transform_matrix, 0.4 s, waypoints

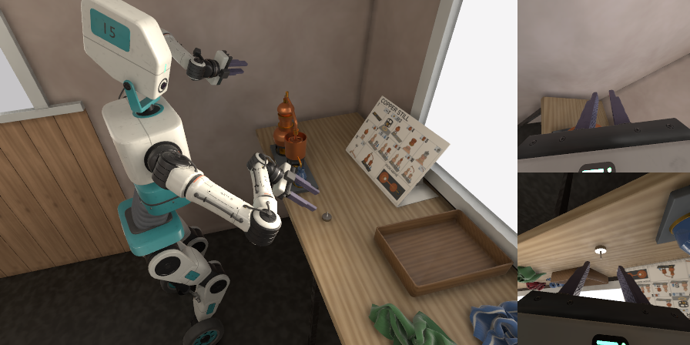R 502 -348 89, 62 -49 -62, 71 69 16, 66. L 517 185 434, 89 35 -29, 40 -33 85, 27. Base. Camera -60 -1006 914, 36 69 -62, 86 -50 -6
right matrix: -0.348 0.706 0.617 0.502 0.538 0.689 -0.485 -0.348 -0.768 0.163 -0.620 0.089; gripper: 0.066
left matrix: -0.205 0.405 0.891 0.517 0.876 -0.330 0.352 0.185 0.437 0.853 -0.287 0.434; gripper: 0.027
base: 0.000 0.000 0.000

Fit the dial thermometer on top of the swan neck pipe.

right matrix: -0.285 0.666 0.689 0.512 0.272 0.746 -0.608 -0.361 -0.919 0.014 -0.393 0.068
left matrix: -0.247 0.447 0.860 0.504 0.863 -0.302 0.405 0.233 0.440 0.842 -0.311 0.462
